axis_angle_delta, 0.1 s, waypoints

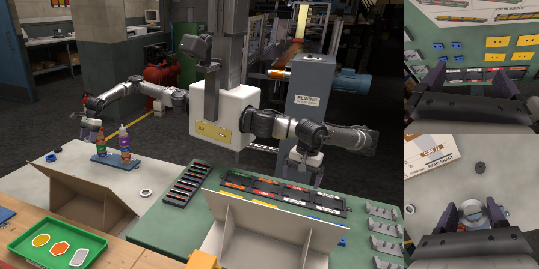R 409 -552 218, 42 3 -91, 8 -100 0, 57. L 250 480 324, 0 0 -100, 0 -100 0, 94. Base. Camera 1082 669 865, -72 -53 -44, -60 80 2

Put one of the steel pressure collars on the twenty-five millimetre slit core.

right position: -3.0 -2.3 3.9; rotation: 0.07 0.04 -1.00 2.7; gripper: 4.2
left position: 0.0 0.0 0.0; rotation: 0.17 0.17 0.97 0.7
base: 0.1 0.0 0.0
